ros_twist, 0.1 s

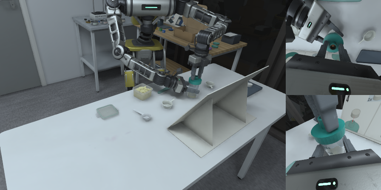R 501 174 51, 18 95 -26, 98 -19 0, 54. L 499 164 123, 0 0 -100, -29 96 0, 36. Base. Camera 1346 -330 602, -81 20 -55, 21 98 4

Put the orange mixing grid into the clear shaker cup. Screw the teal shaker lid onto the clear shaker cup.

right_twist: {linear: {x: 0.000, y: 0.000, z: 0.000}, angular: {x: 0.00, y: 0.00, z: 0.00}}
right_gripper: {position: 0.048}
left_twist: {linear: {x: -0.001, y: -0.007, z: 0.002}, angular: {x: 0.00, y: -0.02, z: 2.00}}
left_gripper: {position: 0.036}
cmd_vel: {linear: {x: 0.000, y: 0.000}, angular: {z: 0.00}}
